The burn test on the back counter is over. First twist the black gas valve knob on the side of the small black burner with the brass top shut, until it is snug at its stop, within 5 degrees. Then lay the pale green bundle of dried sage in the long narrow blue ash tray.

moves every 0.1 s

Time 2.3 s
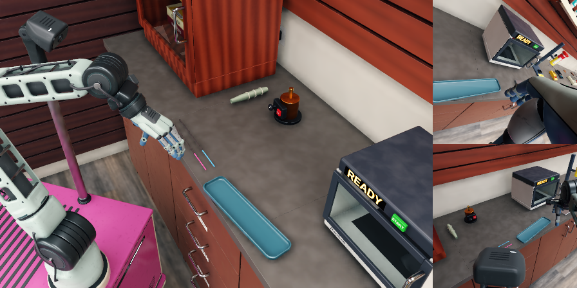C542 R469673437500600500596500471081t513490603i518589604m503590605r489590602l476588586e344656452

R499499500
Rm500499500
Ri498500500m500484499r500491501l500498501
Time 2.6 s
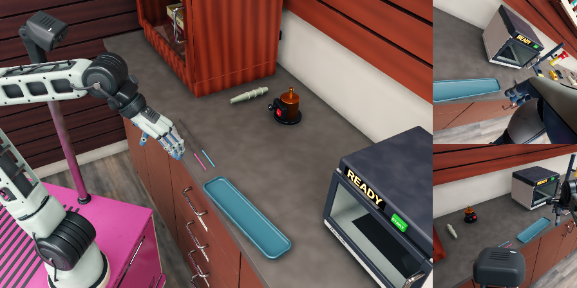C542 R469673437500600500596500471081t513490603i518589604m503589605r489590602l476588586e344656452

R500500501i496500500m500463488r500464495l502480506
Ri496500500m501453468r502446473l505455497
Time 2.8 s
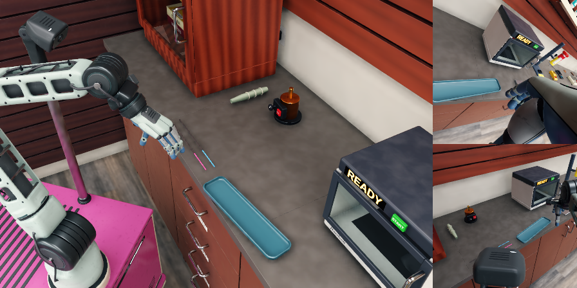C542 R469673437500600500596500471074t513490603i515589604m503563600r489566601l477576590e344656452

Ri497500500m502464463r502456456l506448473
Rm502484473l504466460
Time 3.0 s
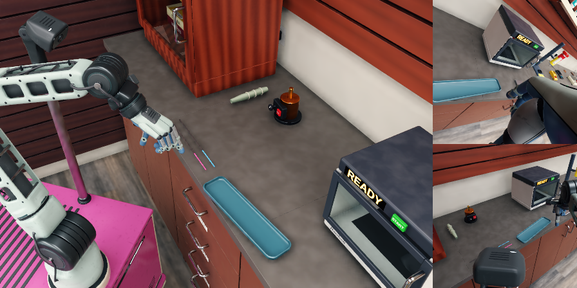C542 R469673437500600500596500471062t513490603i513589604m505539572r491534569l482535574e344656452

Rm501496488
Rm500498494l500500488
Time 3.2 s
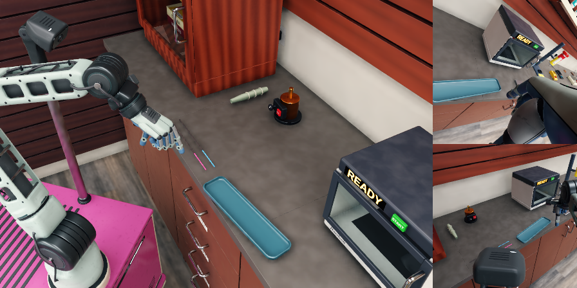C542 R469673437500600500596500471061t513489603i513589604m505537566r491533560l482532553e344656452

Rt500501500m500499496r500501495l500501495
R501500503499498500500m500500497r500500498l501500498
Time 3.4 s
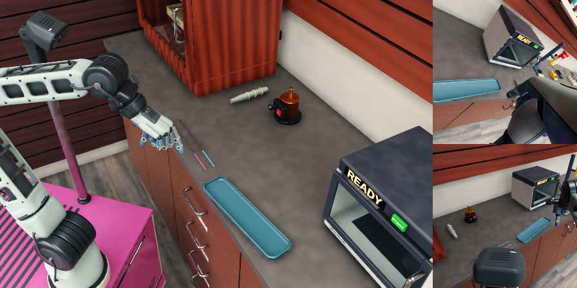C542 R469673437500600500596500471060t513490603i513589604m505536564r491533558l482532552e344656452

R503500508498495500500t500502501r500501497l500501498
R507503516496490500500i500498501r500500499
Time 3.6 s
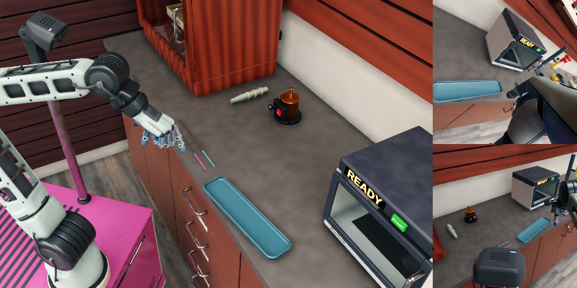C542 R470673440500600498597499476060t513491604i513589604m505537562r491534556l482533550e344656451

R511505524494484500500t500502501i500499500
R515508531492479499500t500504501i500496501
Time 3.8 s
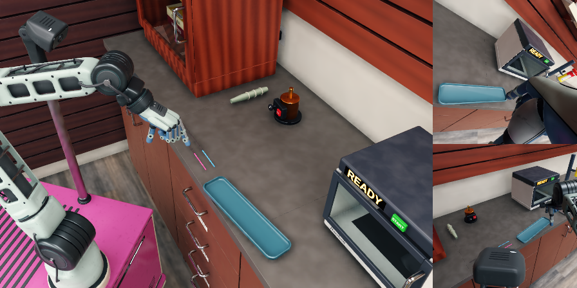C542 R473675445501600492599498490057t513492604i513586605m505537562r491534556l482533550e345655449

R519511537490474499500t500506501i500497501
R521513541489472499500t500518502i500487502m500500498r500500498l501500499
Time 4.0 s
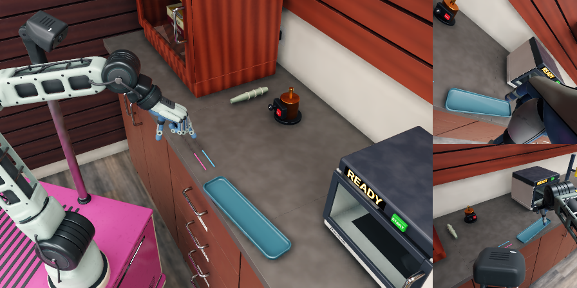C542 R478677454504599485599497511051t513496605i513582606m505537562r491534556l482533550e348653444

R521513542489472498500t500504501i500496501m500500499r500500499l501500500
R520514542489472496500t500513501i500487501m500500498r500500498l500500499
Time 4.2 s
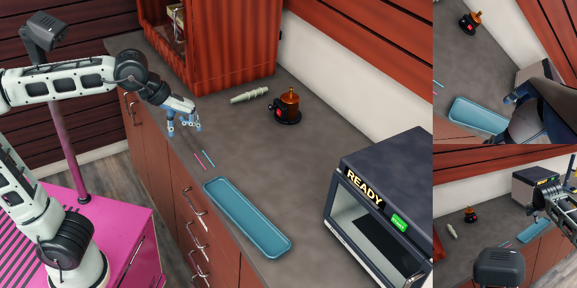C542 R482680463511597478595497532042t513503606i513577607m505537561r491534555l482533550e352651440

R520515542488472496500t500496498i500504498m500500501r500500501l500500501
R520515542488473496500i500499498
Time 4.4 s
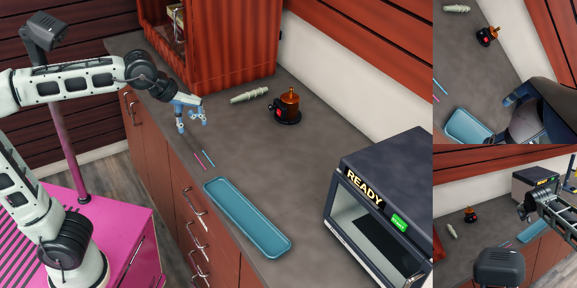C542 R487684472519594471586498551038t513505606i513574607m505537561r491534555l482533550e357649437

R521515542488473495500t500496498i500504498
R521516542488473493500t500502499i500498499
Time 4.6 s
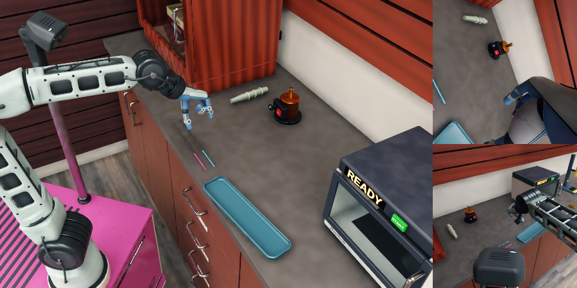C542 R492687482529590468573501568042t513502604i513575605m505537562r491534556l482533550e364647435

R521517542488473493500t500505500i500495500
R521517542487473493500t500506500i500494500
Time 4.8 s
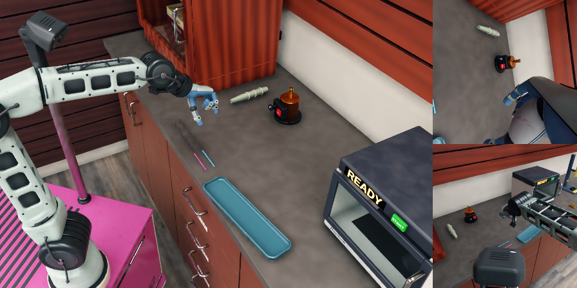C542 R497691491541585467558504581037t513505604i513572605m505537562r491534556l482533550e371646434

R522517541487474492500t500506500i500494500
R522517540487474491500i500495500
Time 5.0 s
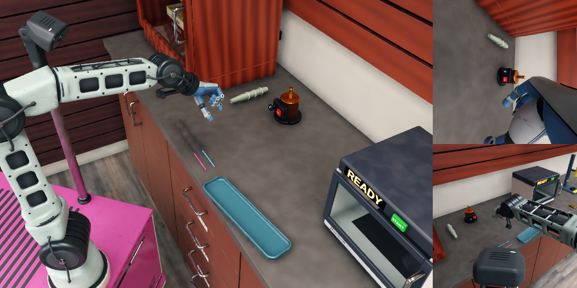C542 R502694500553578468541510591032t513509604i513569605m505537562r491534556l482533550e379644434

R522518541487474490500t500504500
R522519541488475489500t500504500i500495500
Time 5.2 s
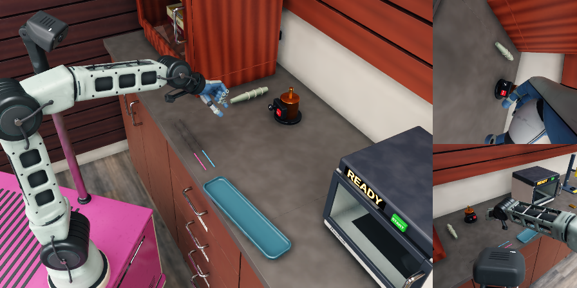C542 R507698510565571472524516596029t513511604i513567605m505537562r491534556l482533550e388644435

R523520540487475489500t501514499i501486498m500500498r500500498l500500498
R524520539487475488500t500502500i499500500m500500501r501500500l500499500
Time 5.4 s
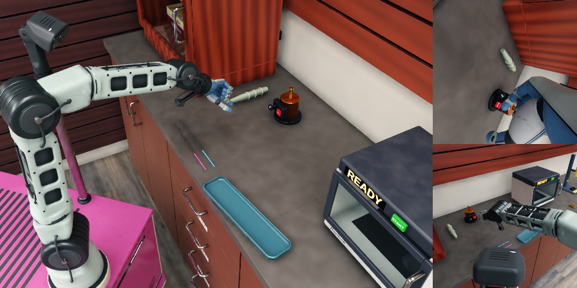C542 R513703519575562478507525597018t513517604i514559605m505537561r491534555l482533549e397644437

R524521540487475487500m500500501r500500501
R525521538487476486500i499507501m500500501r500500501l500500501
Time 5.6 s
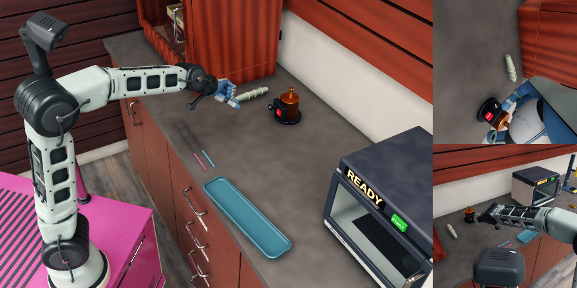C542 R518707528585552488492534594023t513515604i512564605m505537563r492534556l482532550e407645440

R526523536488476486500
R525522532489478487500
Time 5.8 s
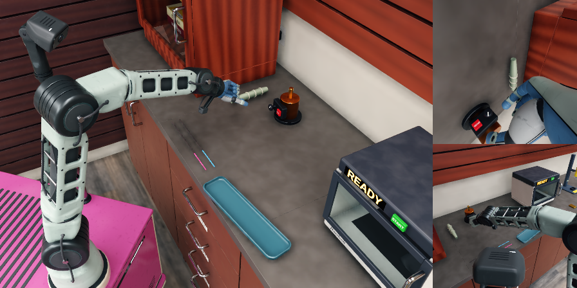C542 R524712536591542499480544588025t513514604i512565605m505537562r492534556l482533550e416647443

R523521526490482488500
R516516519492486490500
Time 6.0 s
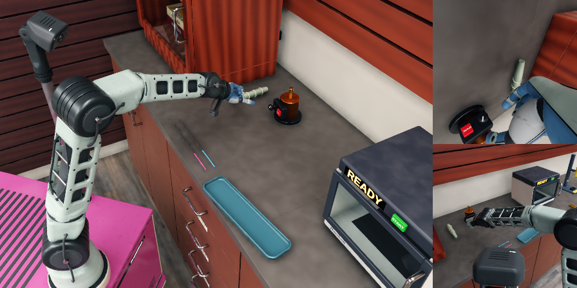C542 R529717542594534508474552581025t513514604i512565605m505537562r492534556l482533550e425650445

R511511511495491494500
R505505505498495497500
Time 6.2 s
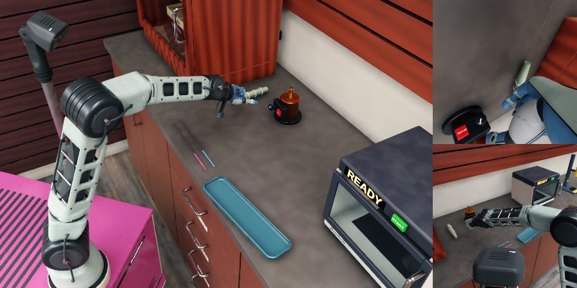C542 R531719544594531513471556578025t513514604i512565605m505537562r492534556l482533550e429651446

hold
R499499500
hold
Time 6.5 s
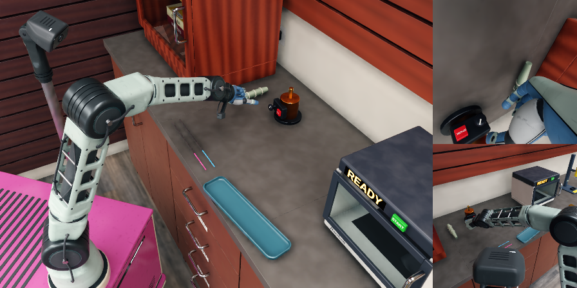C542 R531719544594530513471556578025t513514604i512565605m505537562r492534556l482533550e431652446

hold
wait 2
R498497499
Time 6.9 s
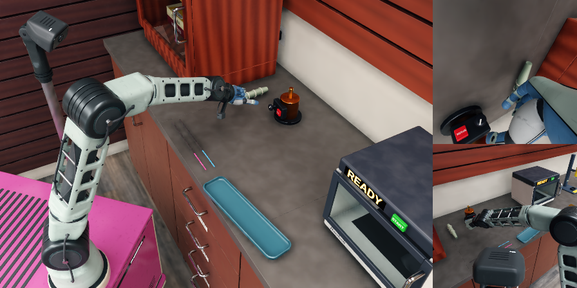C542 R531719544594530513471556578025t513514604i512565605m505537562r492534556l482533550e431652446

hold
hold
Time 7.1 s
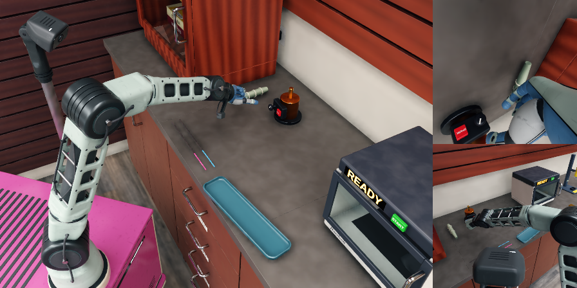C542 R531718544594530513471556578025t513514604i512565605m505537562r492534556l482533550e430651446

R500499500
R503501501
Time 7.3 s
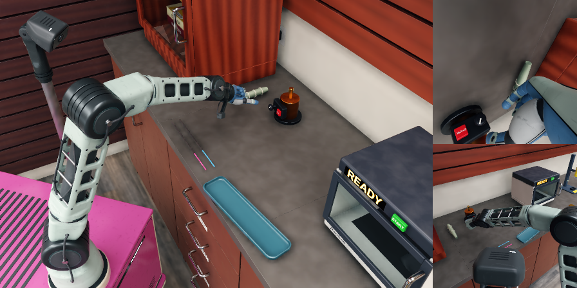C542 R532718544594530513471556578025t513514604i512565605m505537562r492534556l482533550e430651446

R507504502
R514509504500499499500
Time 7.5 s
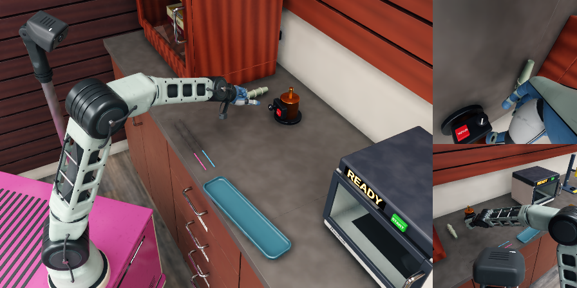C542 R534720545594530514471556578025t513514604i512565605m505537562r492534556l482533550e432652447

R519512506i500499500
R522513506500499500500
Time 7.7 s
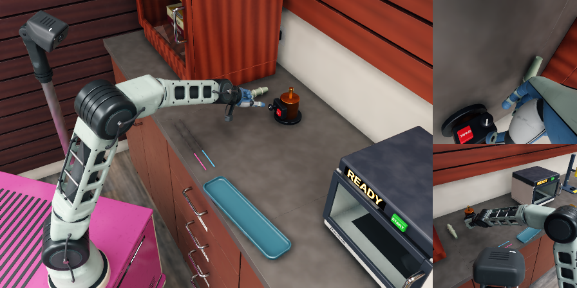C542 R537722546594530514471556577025t513514604i513565605m505537562r492534556l482533550e436654448

R522511507t500501500
R518509506t500506500i500494499m500500499r500500499l501500499
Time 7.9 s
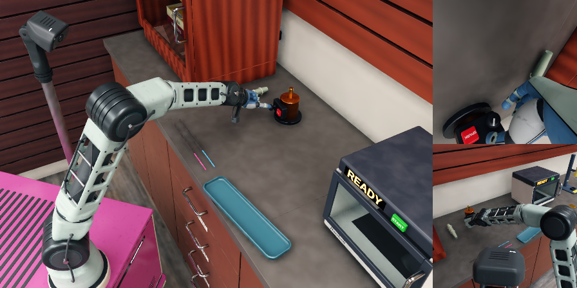C542 R544726548594530515470556577025t513514604i513565605m505537562r492534556l482533550e442657450

R513505505t500500501i500499500m500499500r500500499l501500500
R509502503t500500501m500500501r500501500
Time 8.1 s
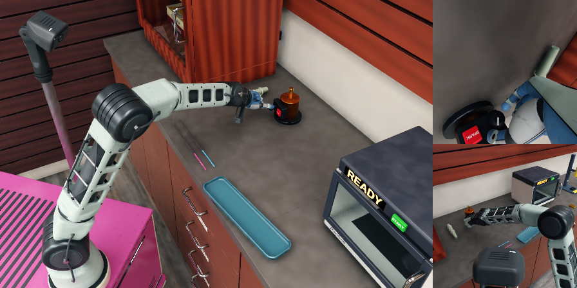C542 R546727549594530515470556577021t513516605i513562605m505536562r492534555l482533550e445659451

R505501502t500498500m500500501r500500501
hold
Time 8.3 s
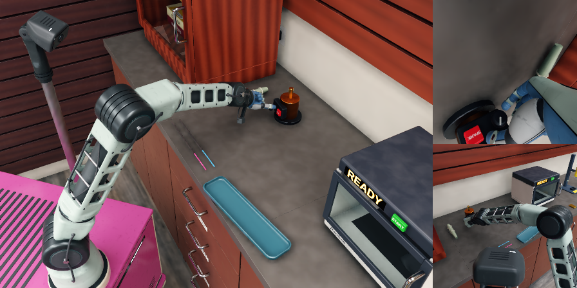C542 R547727550594530515470556577023t513515605i513564605m505536563r492534556l482533550e446659451

R499499500
R499499500
hold
Rt500501500i500499500
Rt500506499i500494499m500500499r500500499l500500499
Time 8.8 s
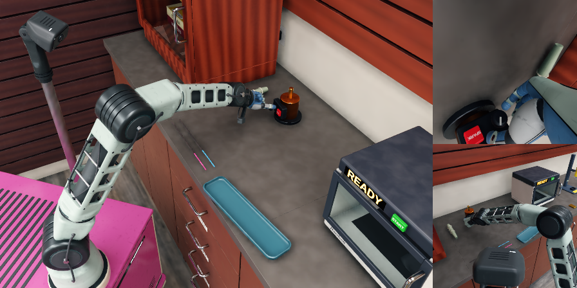C542 R547727550594530515470556577023t513515604i513563605m505536563r492534556l482533550e447660452

R499499500t500504500i500496500l500500499
Rt500504500i500495500l499500500
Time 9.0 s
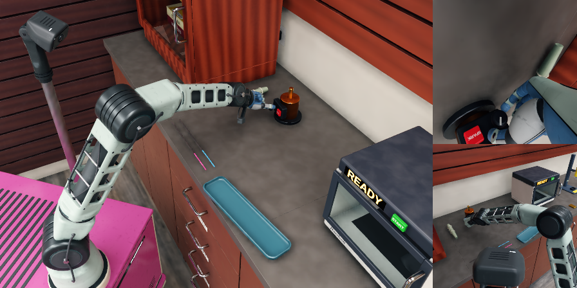C542 R547728550594530515470556577017t513519604i513560605m505536562r492534555l482533550e447660452

Rt500503500i500496500l500500501
Rt500503500i500495500m500500501
